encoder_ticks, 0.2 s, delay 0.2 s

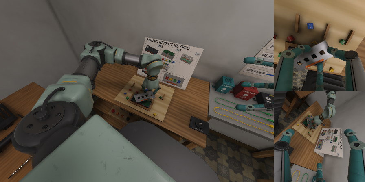R joints 69 46 -39 106 141 -89 62, 479 -107 341, 6 87 -49, 90 16 40, 142, tips 0 -82 147, 71 41 147, -71 41 147. L joints 84 47 -94 112 -128 100 -1, 458 221 62, 0 -1 -100, 81 -59 1, 55, tips 0 33 146, 33 -16 146, -33 -17 146. Torso joints 299. Base. Camera 88 47 570, 51 39 -76, 60 -80 0
2837,2572,1607,3256,3652,1037,2748,142,0,-82,147,71,41,147,-71,41,147,3008,2578,976,3319,595,3187,2032,55,0,33,146,33,-16,146,-33,-17,146,299,0,0,2048

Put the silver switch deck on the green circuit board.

2837,2572,1607,3255,3652,1037,2748,142,0,-82,147,71,41,147,-71,41,147,3042,2601,905,3421,608,3132,1695,40,0,31,145,24,-14,144,-25,-14,144,299,0,0,2048
